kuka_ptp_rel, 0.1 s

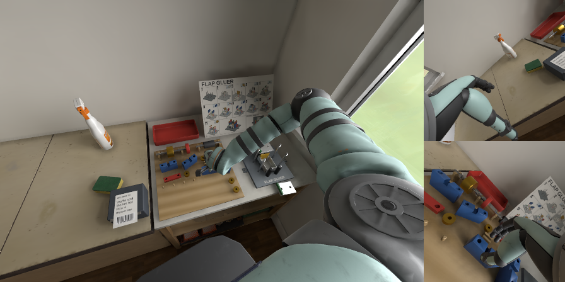R joints 74 58 -108 114 41 -75 140, 445 -222 782, 0 0 -100, 97 -22 0, 34, tips 13 16 105, 18 63 105, 3 62 106. L joints 36 136 -52 141 81 -25 59, 338 396 1030, -1 0 -100, -100 0 1, 81, tips 13 10 103, 18 -89 104, 3 -90 105. Torso joints 262. Base. Head -27 44. Camera 119 -37 1386, 56 -33 -76, -46 -89 5

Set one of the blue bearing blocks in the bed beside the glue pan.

R: PTP_REL {A1 -0.97, A2 -0.76, A3 0.06, A4 -1.20, A5 -0.91, A6 0.41, A7 0.12}
R: GRIP(33.9)
